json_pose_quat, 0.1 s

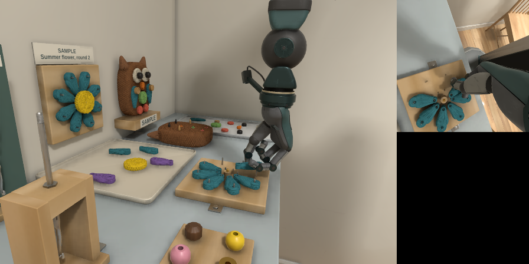R 363 126 46, 39 46 -80, -52 -61 -60, 0, tips 45 55 115, 21 42 63, 5 39 109. Base. Camera 154 565 259, 60 -75 -29, -78 -63 3
{"arm": {"position": [0.363, 0.126, 0.046], "rotation": [0.298, -0.890, 0.328, -0.110], "gripper": 0.000, "thumb": [0.045, 0.055, 0.115], "index": [0.021, 0.042, 0.063], "middle": [0.005, 0.039, 0.109]}, "base": [0.000, 0.000, 0.000]}

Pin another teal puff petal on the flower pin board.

{"arm": {"position": [0.363, 0.126, 0.041], "rotation": [0.298, -0.889, 0.329, -0.111], "thumb": [0.040, 0.057, 0.115], "index": [0.021, 0.041, 0.064], "middle": [0.005, 0.038, 0.109]}}
